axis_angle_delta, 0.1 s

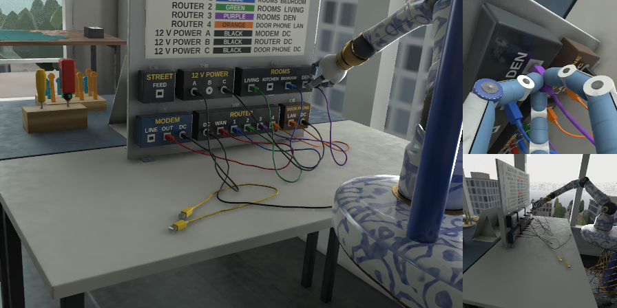R 764 -176 1010, 80 10 -59, -59 -8 -81, 5, tips 0 -5 144, 12 6 145, -12 6 145. Base. Camera -618 801 1315, 84 -43 -32, -43 -90 7

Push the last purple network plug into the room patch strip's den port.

position: 0.7 0.1 -0.1; rotation: -0.42 -0.91 0.02 0.1; gripper: 1.4; thumb: 0.0 0.6 -0.3; index: -3.3 -1.0 -2.5; middle: 3.3 -1.0 -2.5
base: 0.0 0.0 0.0
